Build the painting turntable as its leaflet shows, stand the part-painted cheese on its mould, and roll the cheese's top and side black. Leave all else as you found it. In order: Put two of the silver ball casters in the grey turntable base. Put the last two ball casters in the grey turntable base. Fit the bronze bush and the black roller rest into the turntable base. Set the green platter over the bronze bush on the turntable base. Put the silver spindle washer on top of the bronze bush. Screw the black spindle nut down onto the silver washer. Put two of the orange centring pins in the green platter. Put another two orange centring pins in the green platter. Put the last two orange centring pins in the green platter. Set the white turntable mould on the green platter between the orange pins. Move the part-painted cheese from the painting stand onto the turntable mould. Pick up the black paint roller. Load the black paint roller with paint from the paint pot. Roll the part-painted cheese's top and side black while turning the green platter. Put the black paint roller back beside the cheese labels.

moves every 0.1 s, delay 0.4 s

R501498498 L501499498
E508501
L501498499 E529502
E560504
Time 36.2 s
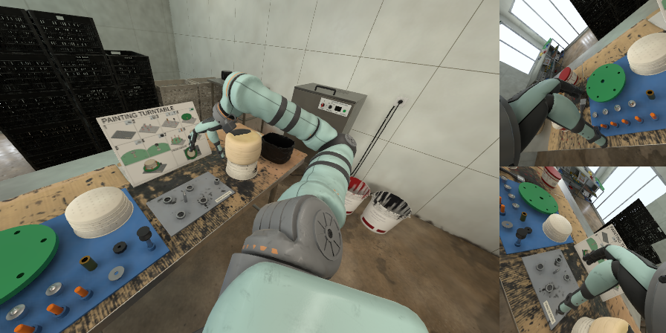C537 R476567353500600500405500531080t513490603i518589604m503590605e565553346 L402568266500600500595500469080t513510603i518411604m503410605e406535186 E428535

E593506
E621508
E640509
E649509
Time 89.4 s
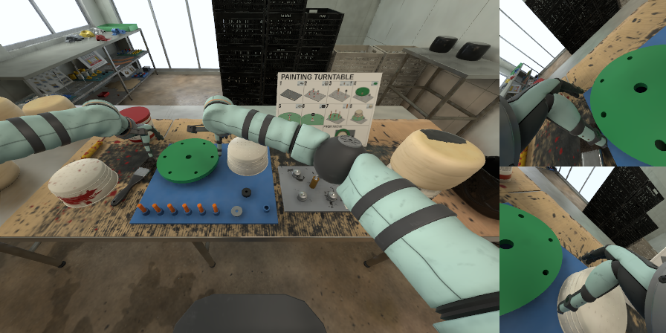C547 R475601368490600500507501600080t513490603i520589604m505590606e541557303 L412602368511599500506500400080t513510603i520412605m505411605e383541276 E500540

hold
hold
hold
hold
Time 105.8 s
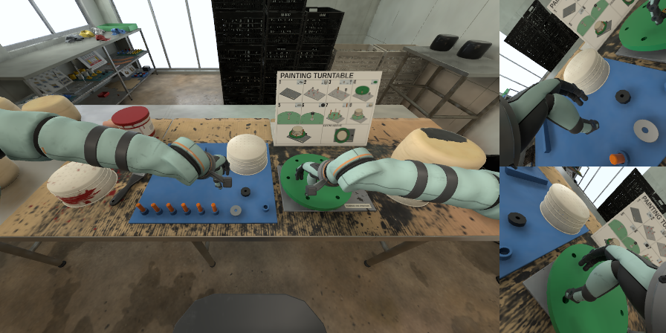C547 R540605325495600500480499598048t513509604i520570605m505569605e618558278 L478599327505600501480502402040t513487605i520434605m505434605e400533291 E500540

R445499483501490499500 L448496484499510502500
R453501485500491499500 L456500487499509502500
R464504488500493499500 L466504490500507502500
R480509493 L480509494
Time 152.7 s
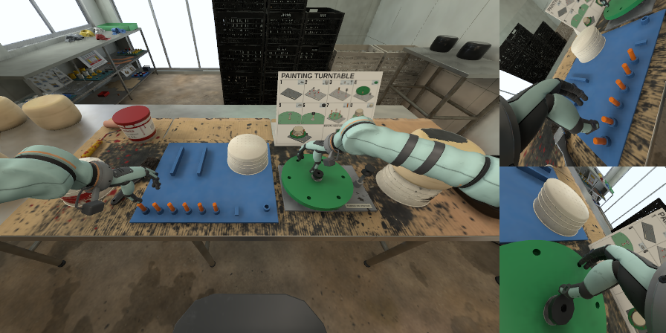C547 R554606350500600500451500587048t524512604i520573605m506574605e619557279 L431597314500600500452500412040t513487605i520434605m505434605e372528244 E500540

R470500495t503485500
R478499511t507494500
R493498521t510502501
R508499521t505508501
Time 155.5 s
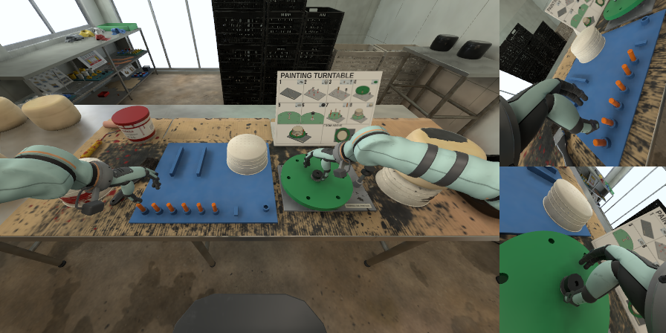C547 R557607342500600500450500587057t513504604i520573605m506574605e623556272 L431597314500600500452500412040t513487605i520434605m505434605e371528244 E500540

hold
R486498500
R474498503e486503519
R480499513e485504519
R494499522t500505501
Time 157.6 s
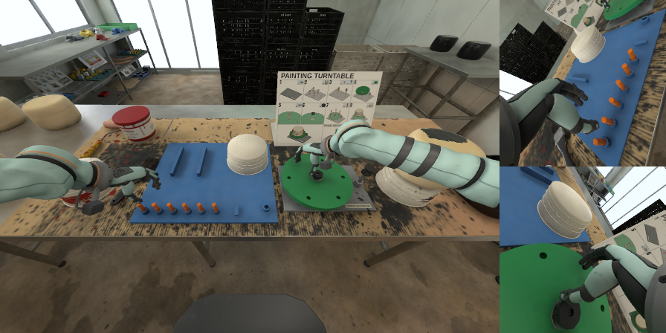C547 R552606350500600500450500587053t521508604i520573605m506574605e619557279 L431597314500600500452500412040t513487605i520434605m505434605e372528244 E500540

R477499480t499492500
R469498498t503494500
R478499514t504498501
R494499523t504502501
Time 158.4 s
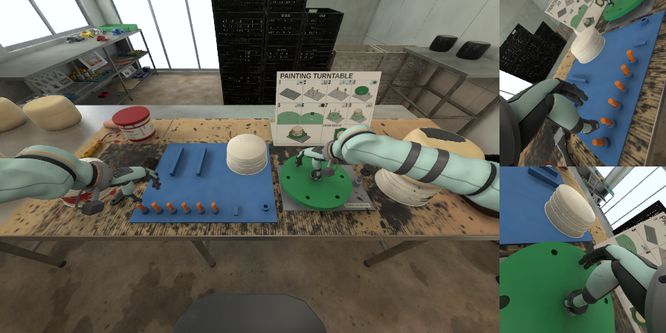C547 R550607345500600500450500587062t511498604i520573605m506574605e619558278 L431597314500600500452500412040t513487605i520434605m505434605e371528244 E500540

R515501476t488491499
R495500469t491486499
R478499479t496487499
R468498496t502490500
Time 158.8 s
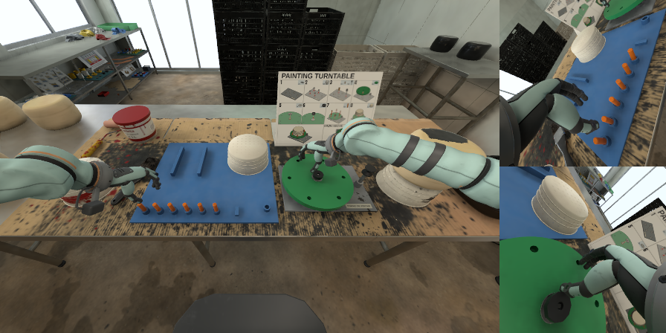C547 R556606351500600500451500587046t522515605i520573605m506574605e620557277 L431597314500600500452500412040t513487605i520434605m505434605e372528244 E500540

R477498514t505496501
R493498524t508502501
R508498524t507510501
R519499518t498514501
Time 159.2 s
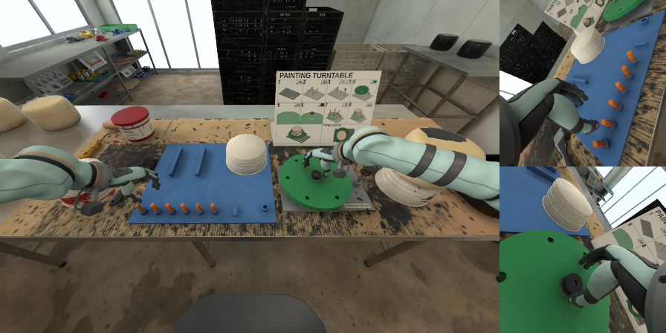C547 R553607342500600501450500587060t504501603i520573605m506574605e620557276 L431597314500600500452500412040t513487605i520434605m505434605e370528244 E500540

R527499507t493517501
R529499497t486519502
R518499485t478518502
R505500476t472514502
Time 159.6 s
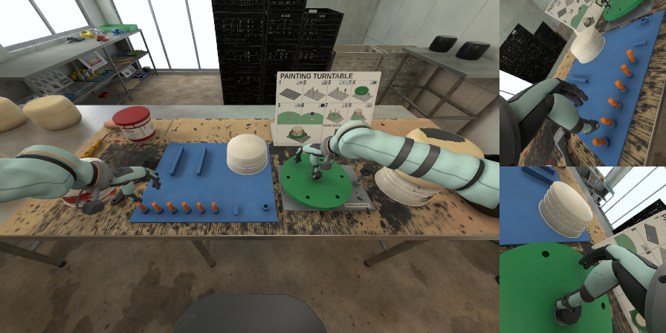C547 R552607349500600499451501587070t527491602i520573605m506574605e619558280 L431597315500600500452500412040t513487605i520434605m505434605e371528245 E500540

R503503477t474508501
R507503484t478500501
R508502492t479494501
R503500497t482495499
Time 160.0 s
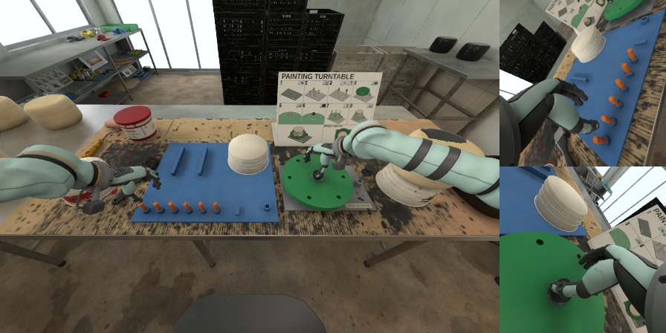C547 R558606346500600500452500588054t535506602i520573605m506574605e623556275 L431597315500600500452500412040t513487605i520434605m505434605e372528245 E500540

Rt500492501
Rt507493501
Rt511494501
hold
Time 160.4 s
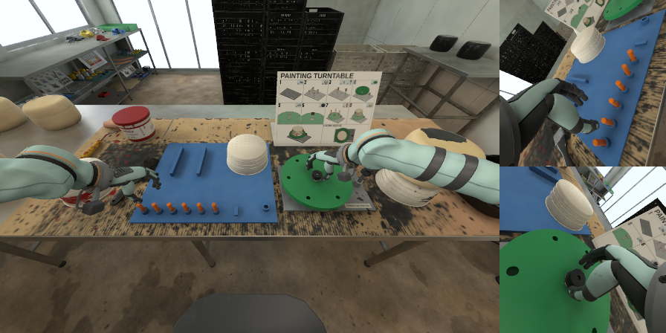C547 R558607339500600500451500587047t509514603i520573605m506574605e625555270 L431597314500600500452500412040t513487605i520434605m505434605e371528244 E500540

Rt503505500i500495500m500495500
R501499499500501500500
R501499499500502500500t501506500i500495500
Rt500505500i500495500m500495500
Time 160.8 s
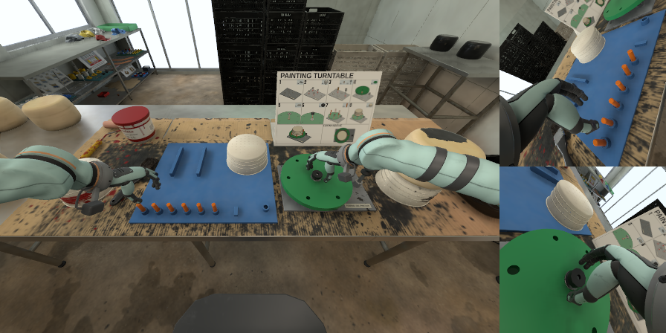C547 R558607339500600500450500587055t511506604i520573605m506574605e625555270 L431597314500600500452500412040t513487605i520434605m505434605e371528244 E500540

R500498499500501500500t500504500i500495500m500495500
R500498499500502500500t500504500i500495500
R500498499500502500500t500504500i500495500m500496500
Rt500504500i500495500m500496500
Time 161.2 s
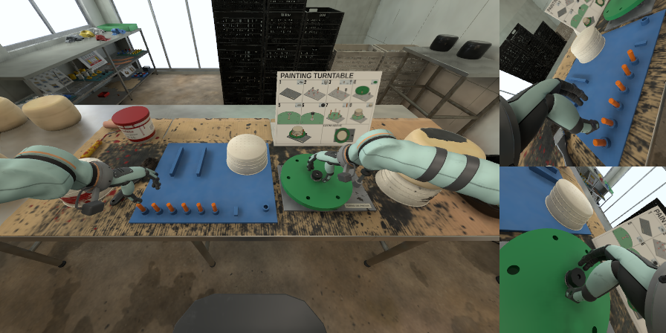C547 R558607339500600500451500587046t513510604i520569605m506569605e625555270 L431597314500600500452500412040t513487605i520434605m505434605e371528244 E500540

R500499499500501500500i500495500m500496500
R500499499500502500500t500504500i500495500m500496500
Ri500495500m500496500
Rt500501500i499500500m500496500
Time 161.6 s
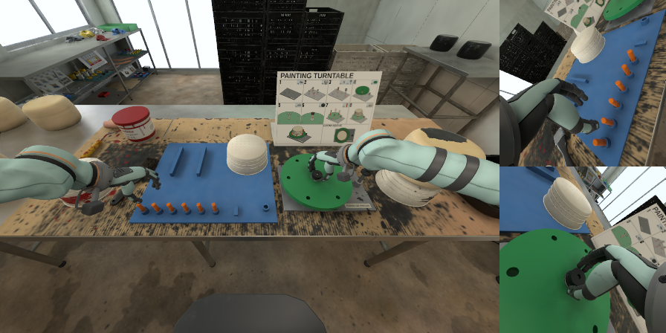C547 R558606339500600500454500589035t513515604i520562605m506564605e625554270 L431597314500600500452500412040t513487605i520434605m505434605e371528244 E500540

Rt500504499i499497499m500498499
Rt501516496i499492498m499494498
Rt502526492i498486496m499489496
R501499499500505500500t502520494i499489497m500491497
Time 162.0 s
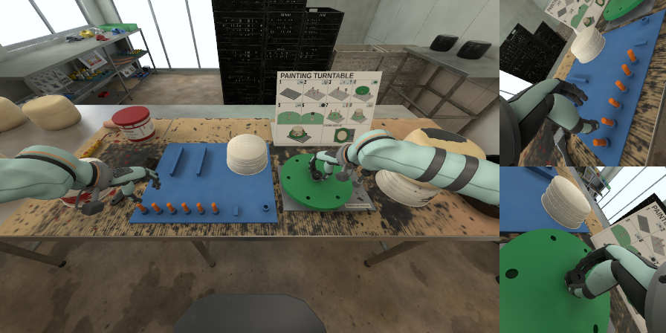C547 R558606339500600500455500589029t513518604i520558606m506559605e625555270 L431597314500600500452500412040t513487605i520434605m505434605e371528244 E500540

R502499499500512500500t501520494i498488497m500490497
R502499499500516500500
R502499499500518500500t502521493i498487496m499489496
R502499499500519499500t504524492i498486496m499487495
R503499499501519499500t506527490i498485495m499485494
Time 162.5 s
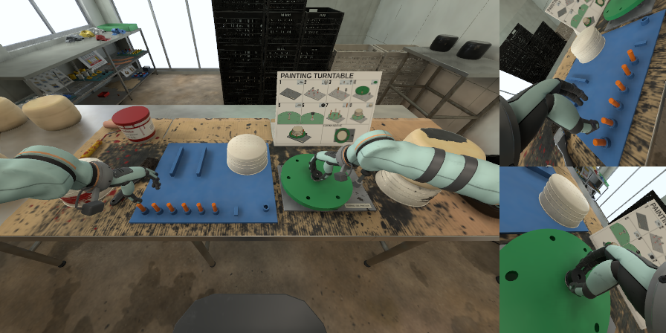C547 R558607339500600500460500592025t513520604i520558605m505559605e625555270 L431597314500600500452500412040t513487605i520434605m505434605e371528244 E500540

R503498499501515500500t508527490
Rt509527490
Rt510527490
hold
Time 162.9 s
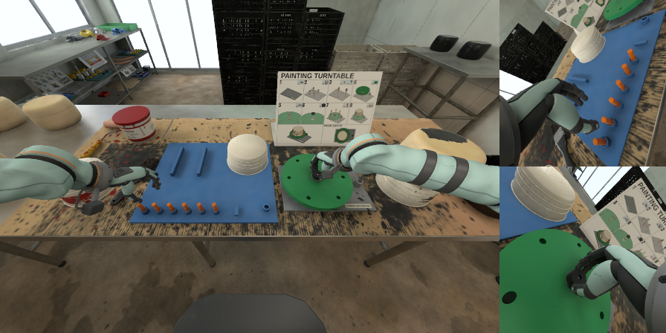C547 R558607339500600500486500599024t508521604i521556605m506559605e624556272 L431597314500600500452500412040t513487605i520434605m505434605e371528244 E500540

hold
R501499499500500500500t511527490
hold
hold
Rt512527490
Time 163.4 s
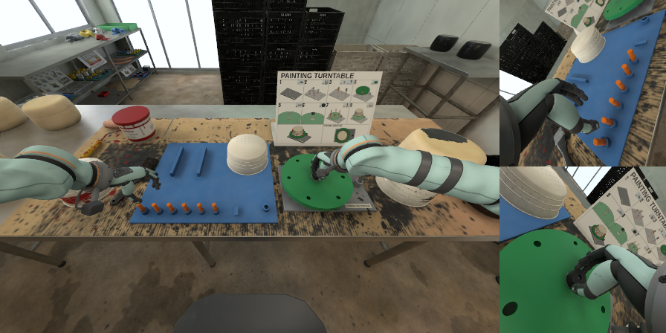C547 R558606339500600501494499600023t508521604i522555605m506559605e623556274 L431597314500600500452500412040t513487605i520434605m505434605e371528243 E500540

R501499499500500500500
hold
hold
Rt512527489i496486495
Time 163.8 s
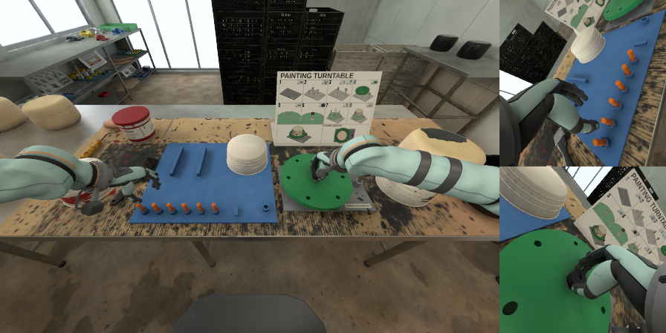C547 R558607339500600501494499600023t509521604i522555605m506559605e622556274 L431597314500600500452500412040t513487605i520434605m505434605e371528244 E500540

R501499499500500500500
hold
hold
hold
R502498499500503500500t507522493i497489497m499488496 L501498499500499500500t500497500i500502500m500502500
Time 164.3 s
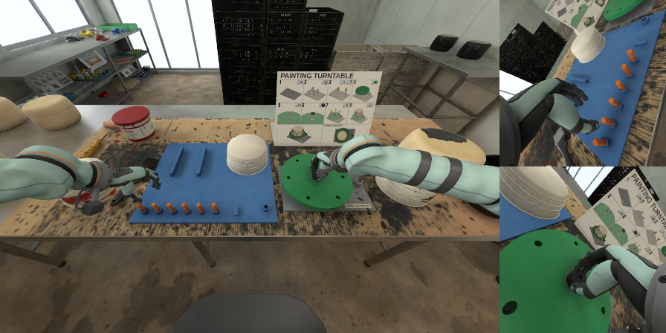C547 R558607339500600501493499600023t512521604i521555605m506559605e622556274 L431597314500600500452500412040t513487605i520434605m505434605e371528244 E500540

R504498499500505500500t503509498i499496499m500495499 Lt500495500i500505500m500505500
R504498499500505500500t499500500i501500500m500501500 L501498499500499500500t500495500i500505500
Rt500499500i500501500m500501500 L501498499500498500500t500499500i500501500m500501500
R503499499500503500500t500498500i499501500m500502500 Lt500494499i500503499m500502499
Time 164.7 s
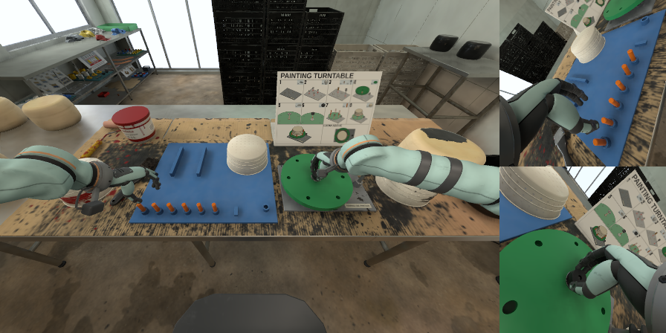C547 R558607339500600501493499600023t514522604i521556605m505559605e622556274 L431597314500600500452500412040t513487605i520434605m505434605e371528244 E500540

R502498499 L503499498500499500500t500498500i500502500m500502500
R501493498 L513500497t500496500i500503500m500502500
R499488498i499499499 L523502496501501500500t501492498i499504499m500504499
R492488496500499500500 L524507496t500501500i500500501m501500500
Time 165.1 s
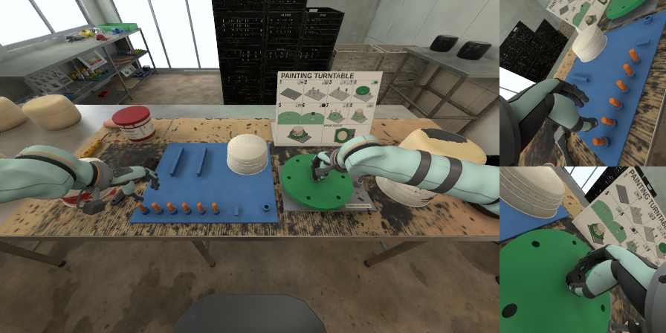C547 R559606339500600500498500600027t513519604i522558605m506561605e622556274 L431597314500600500454500411032t513483605i520438605m505438605e371528244 E500540

R483490493500498500500t500499500m500499500 L519510496500501500500i500499500
R473491490500496500500t499500500i500501500m500498500 L510507498m500499501
R464492488500494500500
R454493485500492500500t500501500i500501501m500498500 L500500499
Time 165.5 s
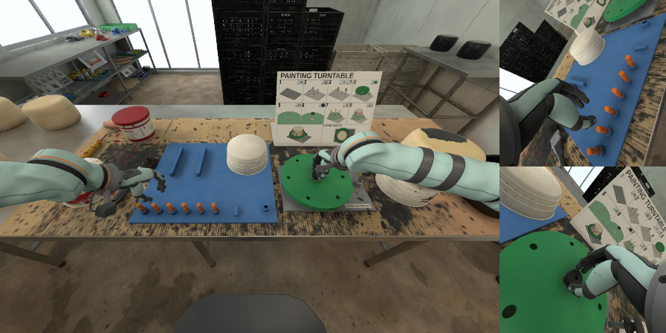C547 R558604338500600500499500600029t513519604i520558605m506562605e622555274 L437598313500600500454500411022t513477604i520442605m505442604e371529247 E500540

R447494483500491500500 L500500498
R444495481500491500500 L500501499
R443497481500490500500 L500501499
R443498481500490500500 L500500499
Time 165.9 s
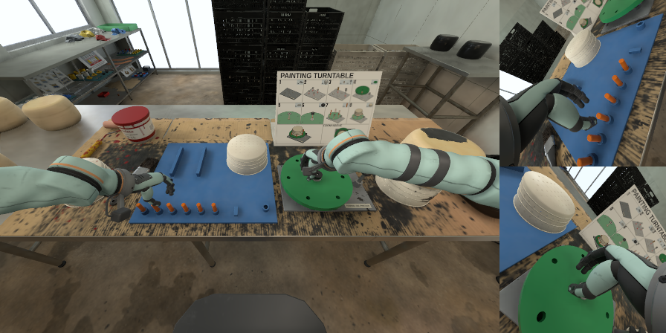C547 R544601334500600500492500600028t512518604i520559605m506560605e617555280 L441601313500600500453500412027t513481604i520441605m505441605e372531253 E500540

R442497481500490500500 L500500499
R442497480500490501500 L501500499
R444498481500491501500 L501500499
R446498482500491501500 L501500499
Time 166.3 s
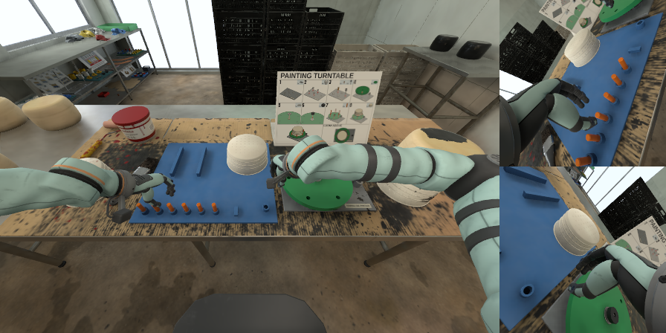C547 R520599327501600500477500597027t513519604i520559606m506559605e602558293 L441602313500600500453500412027t513481604i520441605m505441605e372531253 E500540

R448499482500491501500 L501500499
R457501485500492501500 L501500499
R467503488500493501500 L501500498
R481508493 L502500499
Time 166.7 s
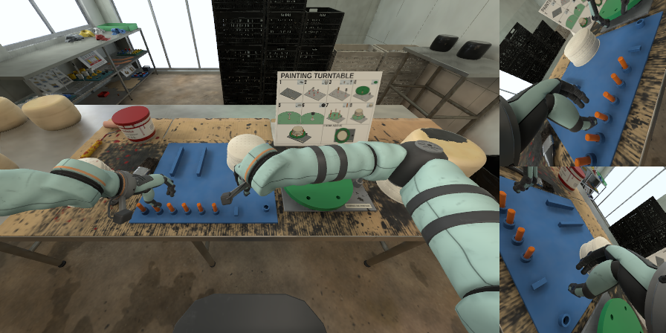C547 R491599318501600500462500592027t513519604i520559606m506559605e574558305 L441603313500600500453500412027t513481604i520441605m505441605e373531253 E500540

R492512496 L502500499
R498508498
R500502499 L501499499
hold
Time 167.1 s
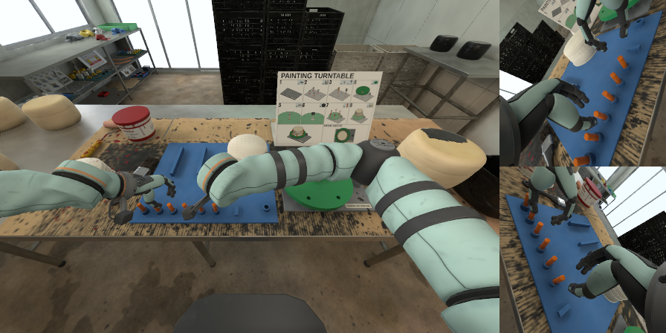C547 R476601313501600500453500588027t513519604i520559606m506559605e562559306 L441604313500600500453500412027t513481604i520441605m505441605e373532254 E500540

hold
hold
hold
hold
hold
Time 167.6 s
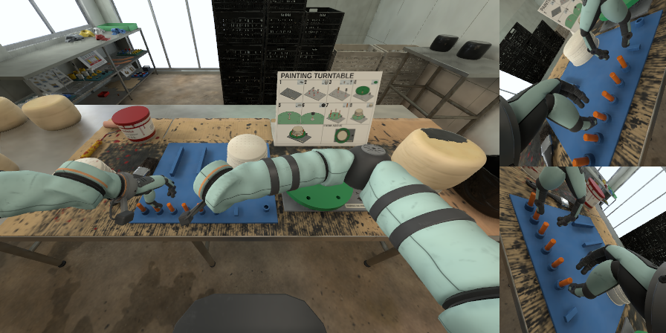C547 R475604313500600500453500588027t513519604i520559606m506559605e560562305 L441604313500600500453500412027t513481604i520441605m505441605e373532254 E500540

R502499499
hold
R502499499
hold
R501498499
R501500499 L501500499
R501509499 L501509499
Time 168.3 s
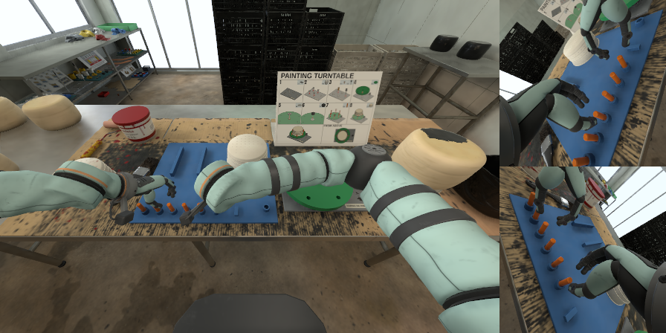C547 R475604313500600500453500588027t513519604i520559606m506559605e560562305 L441604313500600500453500412027t513481604i520441605m505441605e373532254 E500540

R500518499 L501518498
R500519500 L501519499
R501514500 L501514499
R501507499 L501507499
R501501498
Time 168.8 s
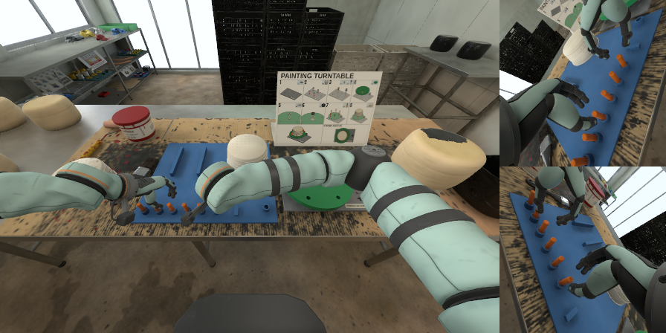C547 R475606313500600500453500588027t513519604i520559606m506559605e560564305 L441606313500600500453500412027t513481604i520440605m505441605e373533255 E500540

hold
hold
R501499499500499500500t500502500i500496500m500497500 L501499499500501500500t500497500i500502500m500503500
Rt500504500i500494500m500495500 L501499499500502500500t500494500i500504500m500505500
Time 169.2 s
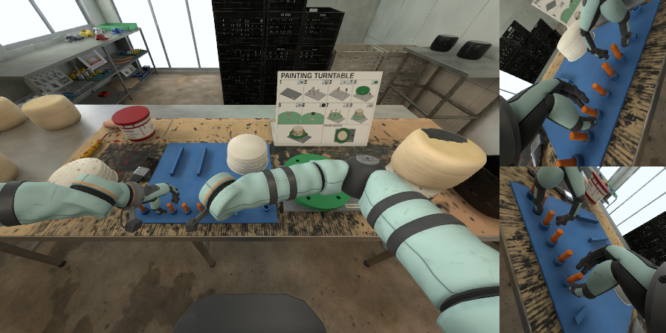C547 R475613313500600500453500588027t513519604i520559606m506559605e560568304 L441613312500600500453500412027t513481604i520440605m505441605e373536257 E500540

R501498499500499500500i500494500m500495500 Lm500505500
R501498499500498500500t500504501i500494500m500495500 L501498499500501501500t500495500i500504500m500505500
R501498499500498500500t500503501i500494500m500495500 L501498499500502500500t500496500i500504500m500505500
R501498499500498500500t500504500i500494500m500495500 L501498499501502500500t500496500i500504500m500505500
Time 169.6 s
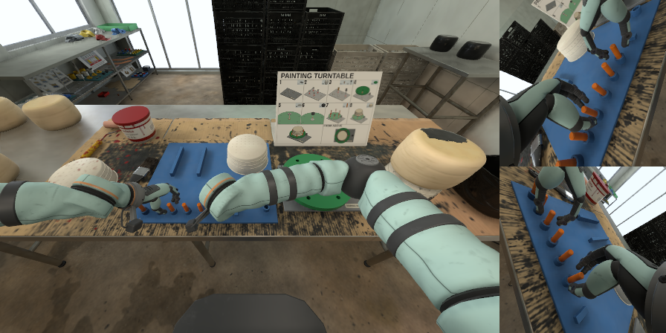C547 R475613313500600500453500588027t513519604i520559606m506559605e560569304 L441613313500600500453500412027t513481604i520441605m505441605e373536257 E500540

Rt500506500i500493500m500495500 Lt500496500i500504500m500505500
R501497499500499500500t500506500i500493500m500495500 L501497499500501500500t500496500i500504500m500505500
R501490499t500505500m500495500 L501490499t500496500i500504500m500505500
R503481499t500501500i499498499m500494500 L502481499500501500500t499500500i500505500m500501500
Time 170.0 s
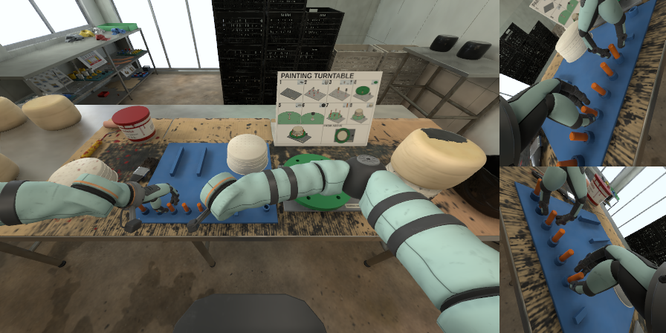C547 R475613313500600500450500587014t513524605i520550606m506552605e561569304 L441613313500600500450500413014t513474605i520446605m505448605e373536257 E500540

R512476500t500505498i499495498m500498499 L506473501i500505500m500500499
R523476500t501511497i498494498m499497498 L513469504t500497499i500501500m500503499
R539481502t502517494i498494498m499497497 L526468509t501491498i500501499m500505498
R552487503t502517494i498496498m499496497 L539471515t502488497i499501499m500506498e519492537
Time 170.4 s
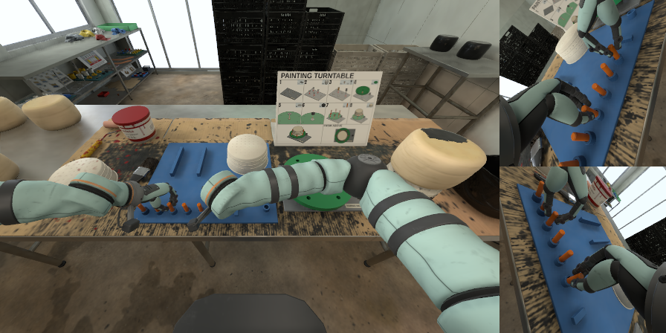C547 R475610313500600500449500586006t513528605i521545606m506547606e562566304 L441610312500600500449500414007t513471605i520451605m505453606e373534255 E500540

R555491503500500500500m500495497 L549480521i499503499
R552493502t503514496i499495498 L554490523m499506498
R549493502 L556496523i499505498m499506497
R547492502 L555498522t501489496i499506498m499507497
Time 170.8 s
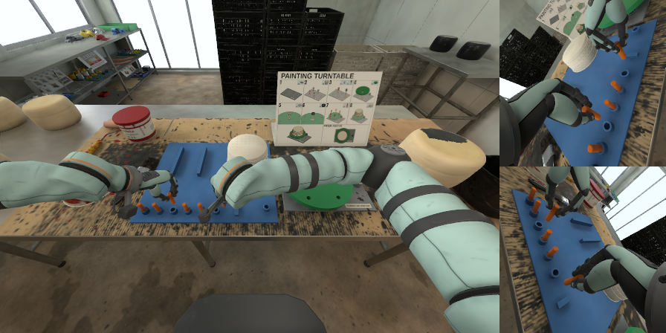C547 R485602314500600500449500586004t512528605i520542606m505546605e572562305 L447599315500600500449500414006t512471605i520452606m505453606e375531259 E500540

R548492501 L555497522501499500500t501488496
R548492501 L555497523i499506498
R548492502 L556498523
R548491502500501500500 L556498523e553504526
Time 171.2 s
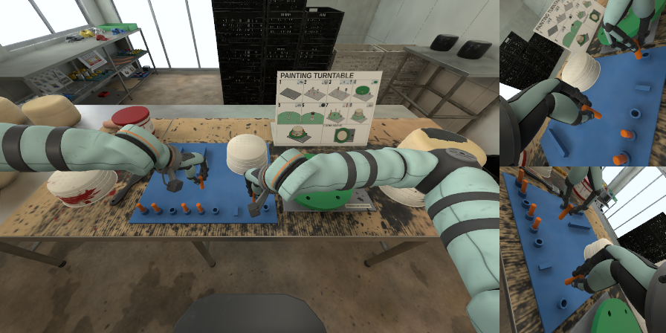C547 R507599315500600500449499586003t511529605i520542605m506547605e594559298 L469594325500600499449499414004t513469605i520451606m505454606e389531281 E500540

R548492502 L555499523e555504521
R547493502 L554498523
R546494502 L554498524
R544496502t505515495i499497499m499493497 L554498524
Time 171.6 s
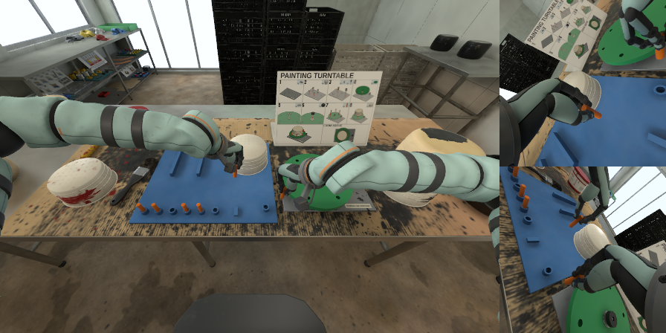C547 R530595316500600500449499586002t511529605i520541605m506547605e618552279 L496593336499600499449499414003t513469605i521452605m505454606e417532300 E500540

R540498502 L552499523
R535499502 L549499522
R529500501 L541500519
R523501501500501499500 L532501515
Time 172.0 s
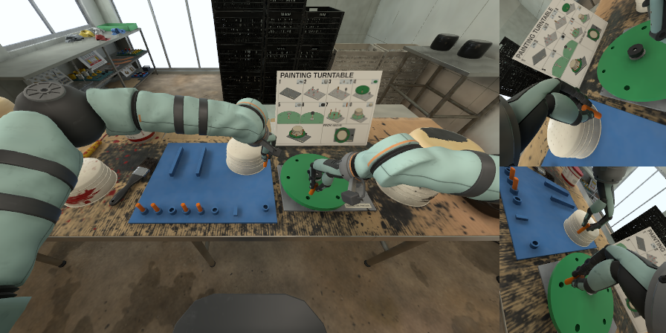C547 R551593317500600500450499586002t511529605i520541605m506547605e629543259 L521593347499600499449498414003t514469605i521452605m505454606e442535306 E500540

R515504500 L520505510502499499500
R509506499 L510508506
R504503499 L503505503
Rt502511497i499498499m500496498 L499501500501500499500
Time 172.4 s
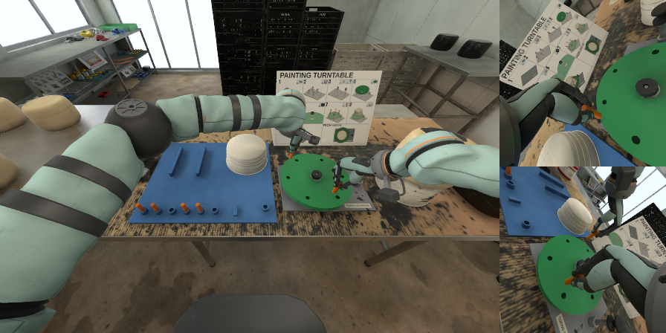C547 R565593318499600500450499586002t513529605i521542606m505547605e632538250 L539593355499600498449498414003t514469605i521452605m505454606e460540304 E500540

Lt500488495i498507497
L498499499
Rt501511496
hold
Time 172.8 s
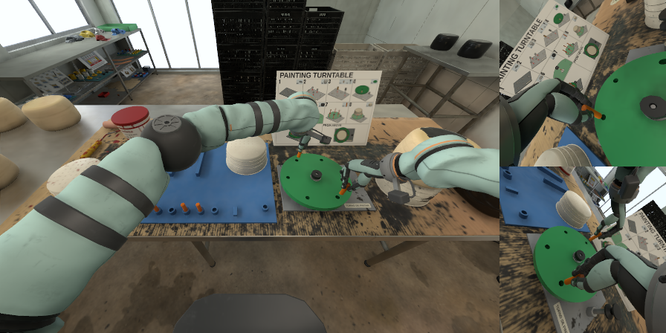C547 R570596318500600500450500587002t513529605i521542606m505546605e632536247 L546596358499600500450499413003t514469605i521452605m505454606e469544302 E500540

hold
hold
hold
R497498499 L496498498
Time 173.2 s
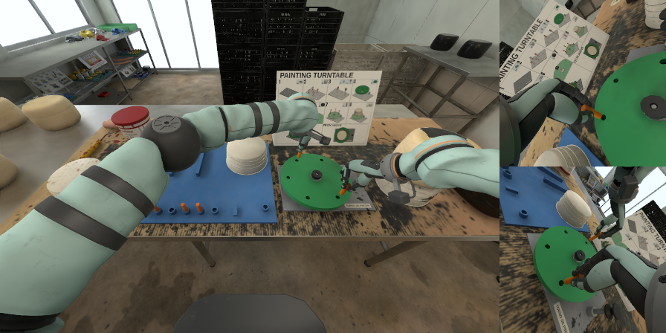C547 R570596318500600500450500587003t513529605i520542606m505547605e632536247 L546596358500600500450500413003t513469604i520452605m505454606e469544302 E500540

R496498499
L497499499
R498499499
L498498499
